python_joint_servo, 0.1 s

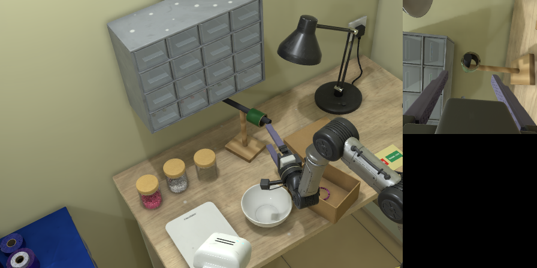R joints -10 29 38 103 22 -81 86, 578 12 943, 98 -21 0, 0 0 -100, 76. Camera -313 610 2067, 65 -28 -71, -49 -86 -12
arm.servo_j([-0.176, 0.512, 0.671, 1.789, 0.388, -1.415, 1.503])
arm.gripper.move(0.076)

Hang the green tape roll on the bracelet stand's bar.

finish()
